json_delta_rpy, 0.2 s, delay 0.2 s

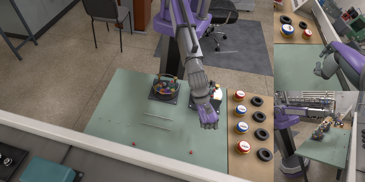R 647 470 101, 0 -1 -100, 50 87 -1, 5, tips 17 31 104, 18 64 105, 6 36 86, -9 32 78, -18 32 70. Base. Camera 1149 443 852, -52 -37 -77, -54 84 -4

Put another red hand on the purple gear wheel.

{"arm": {"position": {"x": 41.3, "y": -1.7, "z": -31.8}, "rotation": {"roll": 0.1, "pitch": -0.1, "yaw": 3.6}}}
